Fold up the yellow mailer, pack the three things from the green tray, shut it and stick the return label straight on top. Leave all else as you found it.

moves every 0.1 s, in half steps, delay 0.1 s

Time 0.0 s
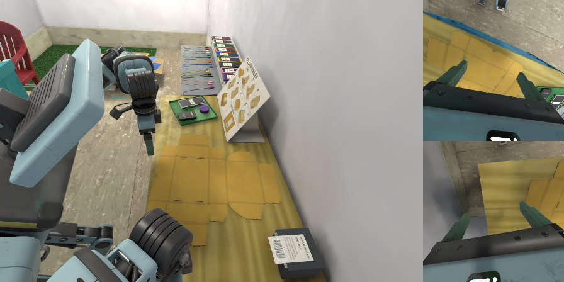C543 R487638285500600500475500597110e438580226 L458635389501600500475501597110e420595454

hold
B500502499
B500506496
B499513493
B499519490
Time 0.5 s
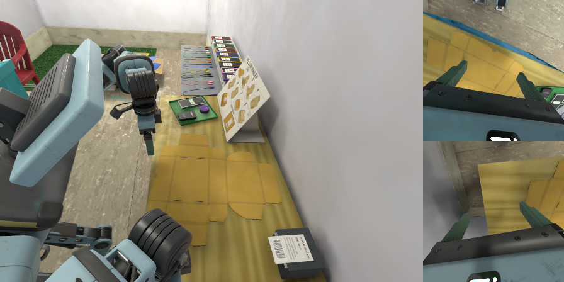C543 R486638286500600500476500597110e436580227 L458635390501600500476500597110e420595456

B499525487
B499529484
B499532482
B499534481
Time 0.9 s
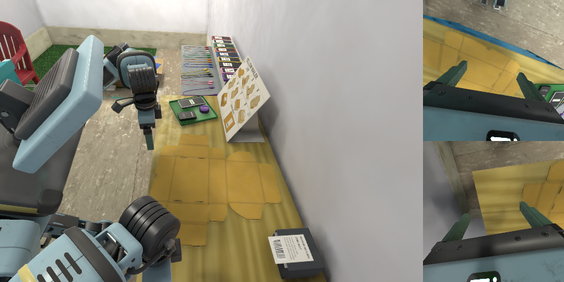C543 R479638293500600500481500598110e428580236 L457635399501600500482501598110e423595465

B498535481
B498534481
B499533482
B499530483
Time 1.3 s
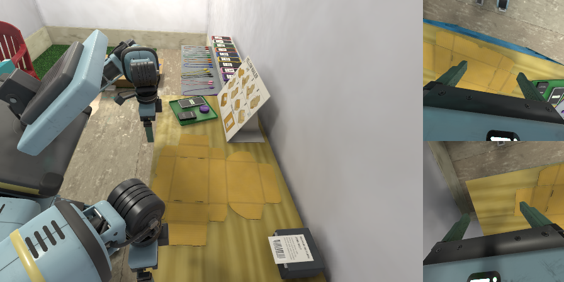C543 R473638301500600500487500599110e418580247 L456635408501600499487501599110e426595476

B499526485
B499521488
B499515492
B499509495
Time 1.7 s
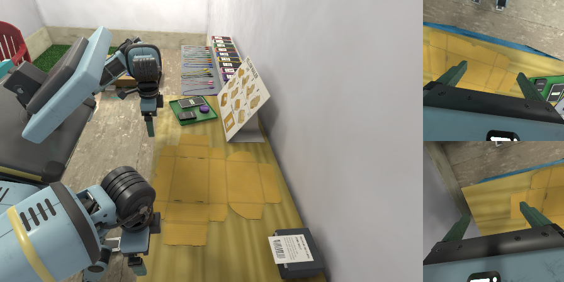C543 R469638305500600499490501599110e412580254 L456635413501600499490501600110e428595483

hold
hold
hold
hold
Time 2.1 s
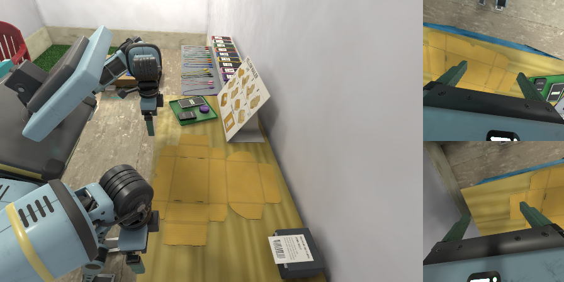C543 R469638305500600500490500600110e411580254 L456635413501600499491501600110e429595483

hold
hold
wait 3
L503500497499500499500
L507502496497502497500
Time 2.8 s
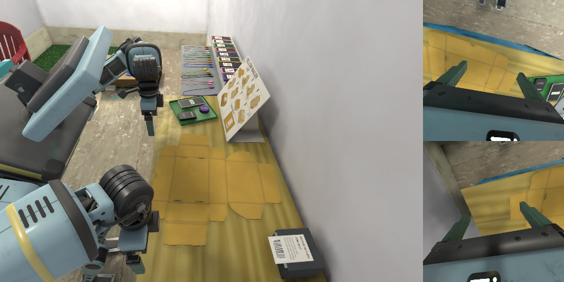C543 R469638306500600500490500600110e411580254 L456635413501600499491501600110e429595483

L510504493494504497500
L515504490493506496500e500500500
L519504485491508495500e500500500
L522506482488508492500e500502500
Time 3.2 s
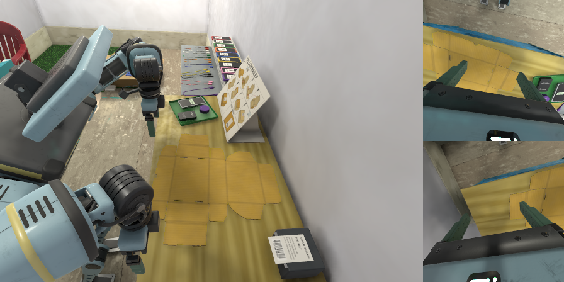C543 R469638306500600500490500600110e411580254 L459635411503600495494505600110e429596483

L528506479487510490500e500504503
L532504478487512488500e501504501
L536506476485514486500e501504501
L539506473484514485500e502508504
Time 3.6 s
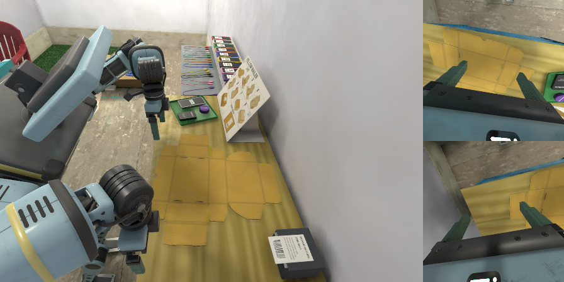C543 R469638306500600500490500600110e411580254 L466637406511598483505516599110e429597483

L545502473482516481500e502508504
L549500472482518478500e502508504
L552498472482520475500e502508504
L556498470482520472500e502510504
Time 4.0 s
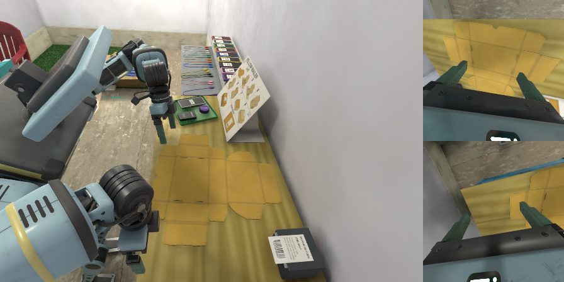C543 R469638306500600500490500600110e411580254 L475637401522593471519525595110e430598484

L559494470484522468500e502510504
L560490471485524466500e502510504
L560486474486524462500e502510504
L562482476486524459500e502514507
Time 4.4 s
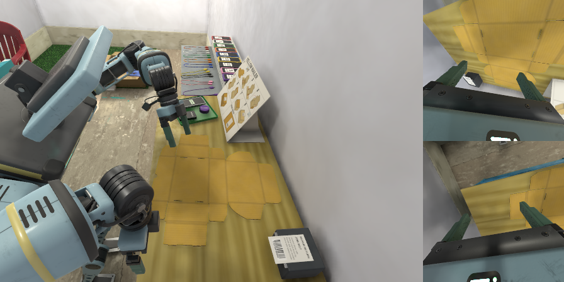C543 R469638305500600500490500600110e411580254 L488635394536582456541529587110e430600485

L562478476487526455500e503514506
L562474478489526451500e500510506
L559472481491526448500e500510506
L553468484494524445500e500510506
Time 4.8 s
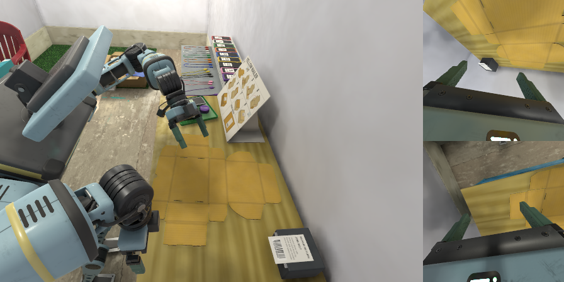C543 R469638305500600500490500600110e411580254 L502630389553559439568514572110e431603485

L549464489495524441500e502516507
L544464492497524439500e502516507
L538462492500524436500e502512504
L531460493501524435500e500512506
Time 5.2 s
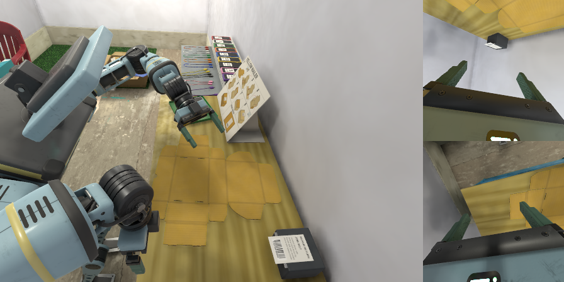C543 R469638306500600500490500600110e411580254 L511623387561536429579485560110e431606486

L523460497502522431500e500518508
L511462500504520429500e500518508
L501466501505520428500e502514504
L494468503505520428500
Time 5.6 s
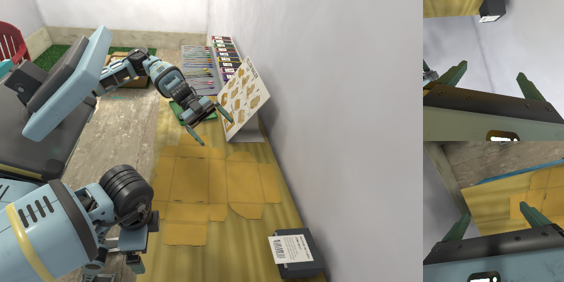C543 R469638306500600500490500600110e411580254 L514614386558503418566439544110e432609488

L486468506506518423500e503516503
L472468501514518409500e503516503
L463468493525516397500e506508497
L456474483532514396500e504496493
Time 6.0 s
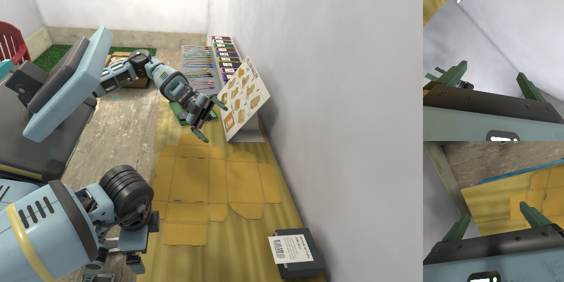C543 R469638306500600500490500600110e411580254 L510608387542481411526409532110e432611488

L454486479535512399500
L454498479537514400500
L454508482535516401500
L457522487535518404500
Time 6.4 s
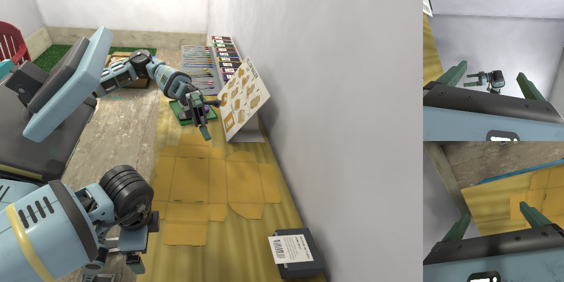C543 R469638305500600500490500600110e411580254 L499606382515485402447415505110e433610486

L460532493536522407500
L463542498534524408500
L469552504534526411500
L473558511534530417500
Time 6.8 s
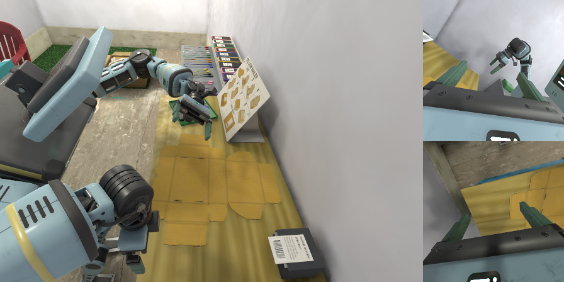C543 R469638305500600500490500600110e411580254 L491616381494508400405468503110e434608483

L481560518535532423500
L488564524536532427500
L495564534535534431500
L501562542535536437500
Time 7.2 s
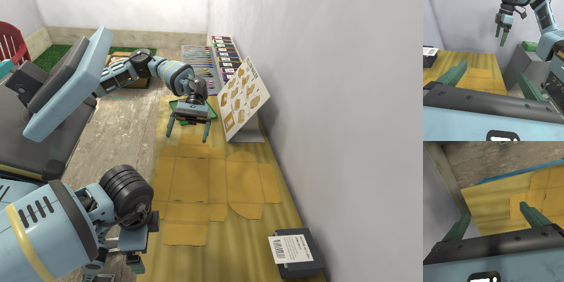C543 R469638305500600500490500600110e411580254 L488629387484540410405520526110e435606481

L506560547535538442500
L510556551537538447500
L514550555537536452500
L519544559536534457500
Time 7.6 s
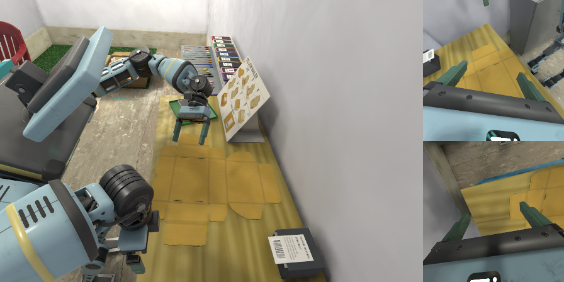C543 R469638305500600500490500600110e411580254 L490640396483566426427541554110e436604479

L520538560536534462500e504492490
L520532563536534468500e505498491
L522526562535532472500e504500493
L522522562532530475500
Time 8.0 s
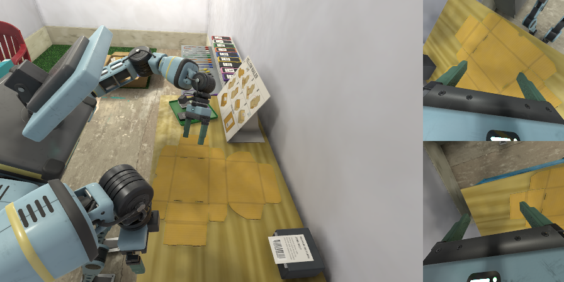C543 R469638306500600500490500600110e411580254 L495648412488588454459538583110e437603477

L522516562531528479500
L522510559531524482500
L519506553529522486500
L516502550528520488500e503498494
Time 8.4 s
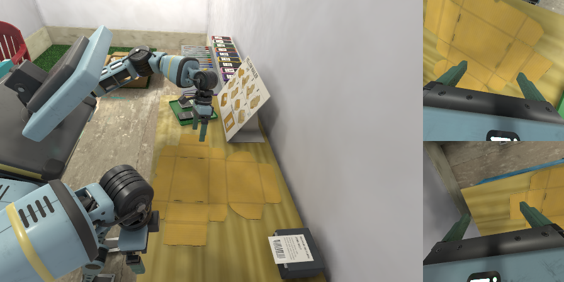C543 R469638306500600500490500600110e411580254 L499651423493596474479524595110e437601475

L516500548524518489500e503500497
L514500543521516492500e500498497
L512498536520514494500e501498496
L509496531517512497500e501500496
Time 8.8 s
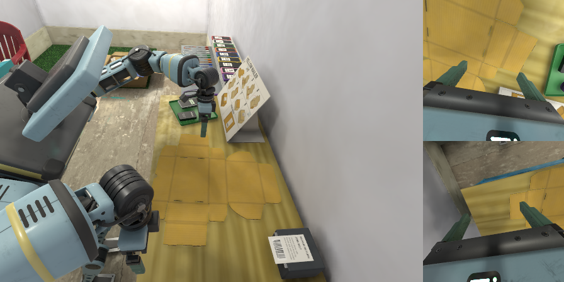C543 R469638306500600500490500600110e411580254 L502651434498600493494507600110e437601475

L508496527514510497500
L506498522511508497500
L505496515508506497500
L503496511507502498500
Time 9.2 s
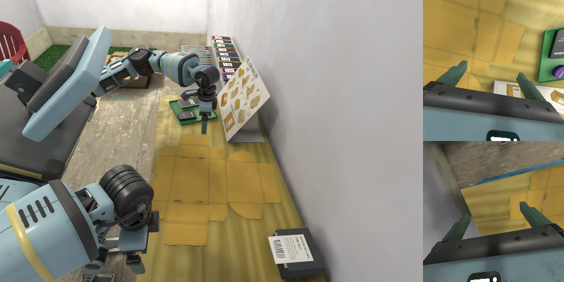C543 R469638306500600500490500600110e411580254 L504650438500600501500499600110e437600474

hold
hold
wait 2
R497500500500498500500
R496498499499496501500
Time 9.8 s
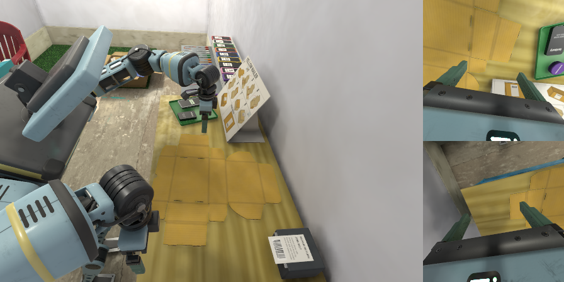C543 R469638306500600500490500599110e411580254 L504649439500600504500496600110e437600474

R493498499499494504500
R490498499499492504500e496492504
R487496499499488504500e493490504
R484494496497486506500e492490506
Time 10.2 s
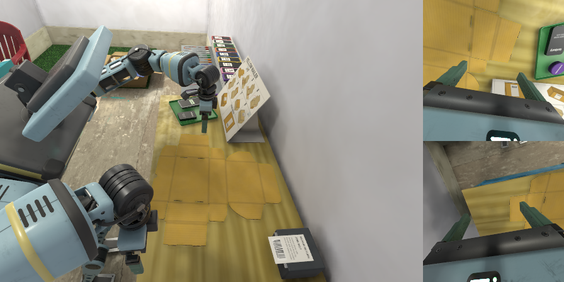C543 R467637305497600498483501599110e411579255 L504649439500600504500496600110e437600474

R482494496497484509500e492490506
R479494496497480509500e492490506
R477492495497478509500e490488505
R476492494499478510500e489486506
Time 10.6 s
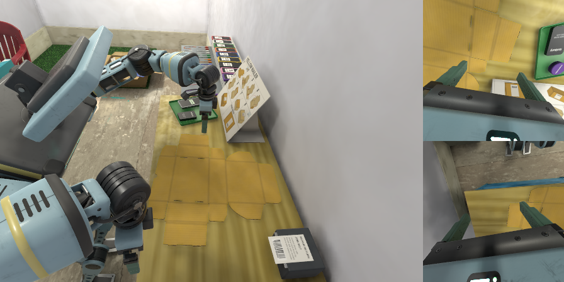C543 R463636304492600496471502596110e409576256 L504649439500600504500496600110e437600474

R476492494499476510500e486486506
R474490492500474508500e483486506
R476490491500472508500e482486505
R478490488502470507500e479486505
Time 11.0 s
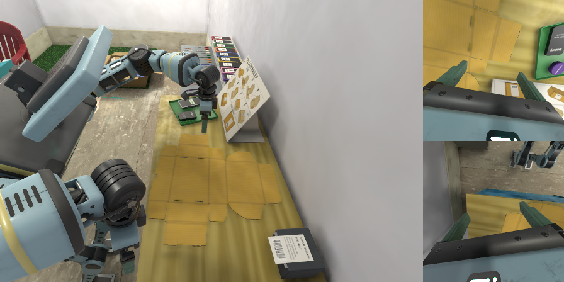C543 R457634303486599493451499587110e405573257 L504649439500600504500496600110e437600474

R483492486504468504500e476488502
R488492483506466500500e472490498
R498494479505466494500e469494495
R511498474505464486500e466500490
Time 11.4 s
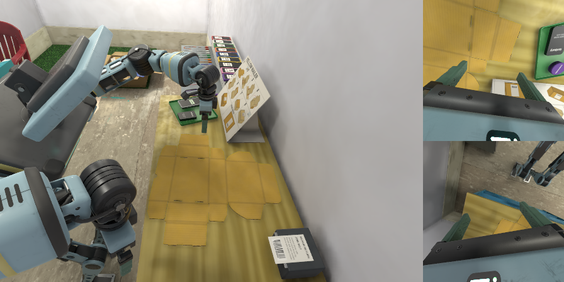C543 R454632299487599493434496575110e399571257 L504649439500600504500496600110e437600474

R529500469508462474500e460506481
R547502462507460463500e455514474
R567500458504458452500e455522469
R579494460501456443500e458532463
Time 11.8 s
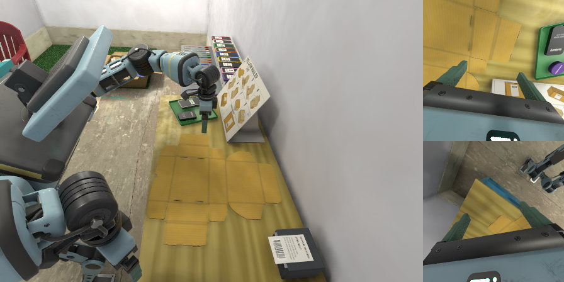C543 R464632291515599498414514549110e390574252 L504650439500600503500497600110e437600474

R582484465497456439500e461538463
R581476472494458437500e465542464
R579468481491458437500e471544464
R573458489488456434500e475548465
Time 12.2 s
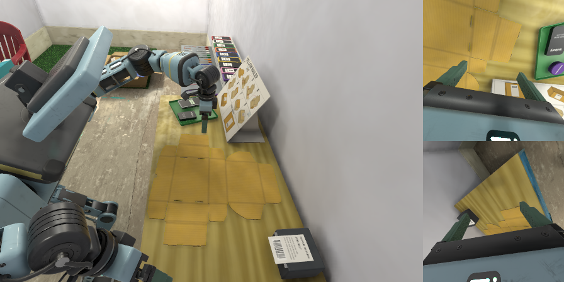C543 R479628285552585505416550523110e383583244 L504650439500600504500496600110e437600474

R564450500484454433500e478552465
R554442510480454431500e484554468
R543436521477454429500e486556471
R531434532475454427500e494560472
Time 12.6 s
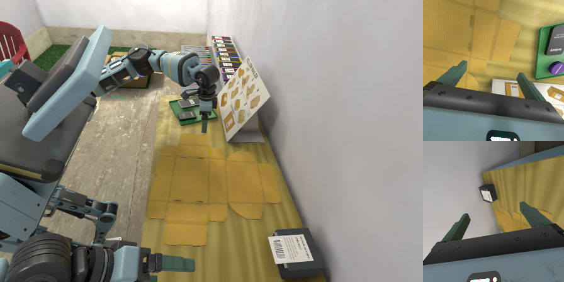C543 R493617286583552520449585489110e379595237 L504649439500600504500496600110e437600474

R517430541474454426500
R503428547474456423500
R492428553474458420500
R483434553474462420500
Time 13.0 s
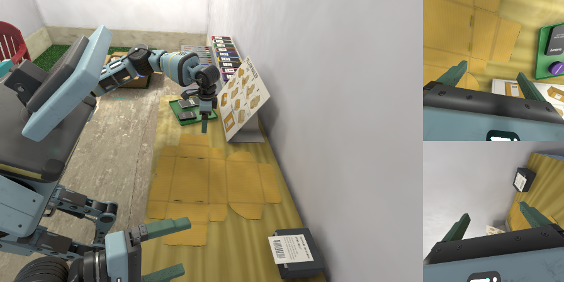C543 R495602295589508544510592463110e380609232 L504649439500600504500496600110e437600474

R479444549475466421500
R479454549477468423500
R483468547478472427500
R489486550481474433500
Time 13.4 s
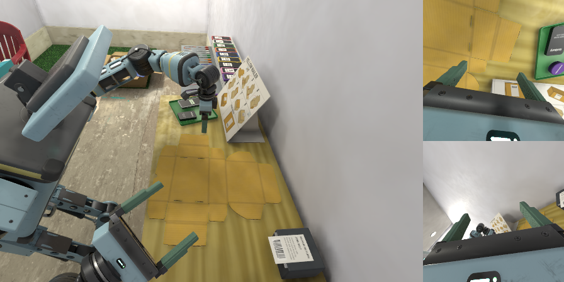C543 R490590307565469569572555458110e390625230 L504649439500600504500496600110e437600474

R495500555480476437500e578564513 Le500502500
R496514565478478441500e586552523
R495522578474476443500e586540529
R495536589472474446500e587532536
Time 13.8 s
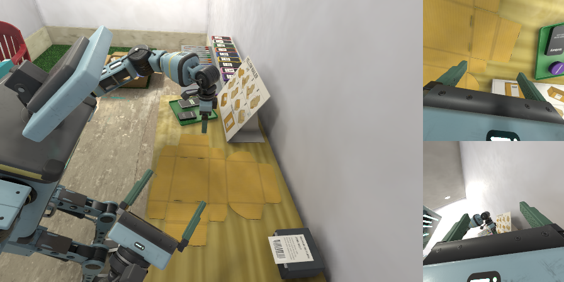C543 R489591318538459583592516465110e408637234 L504650439500600504500496600110e437600474

R493546598469474449500e590520544
R490558604465472450500e585510547
R486564605462472450500e586496554
R483570602459470450500e581486557
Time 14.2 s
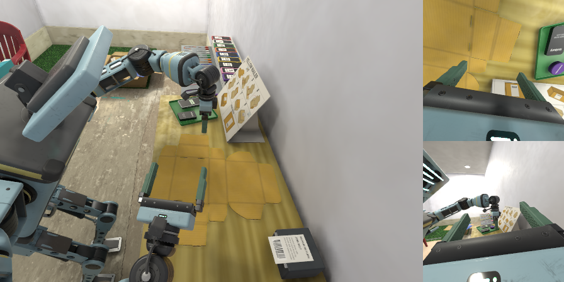C543 R488602339505472596595472487110e428639245 L504649439500600504500496600110e437600474

R482578598458468452500e575478560
R483582588456468453500e568470562
R485588577455470455500e561468563
R489586564453470456500e554466565
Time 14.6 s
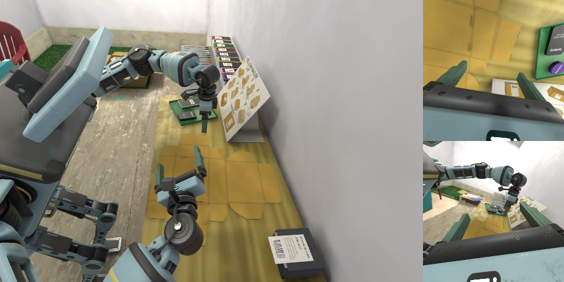C543 R484619360478507597578441522110e443634258 L504650439500600504500496600110e437600474

R494584550452470458500e549458565
R501582537451472459500e541450564
R508576524449474460500 Le501506501
R513564512449476463500
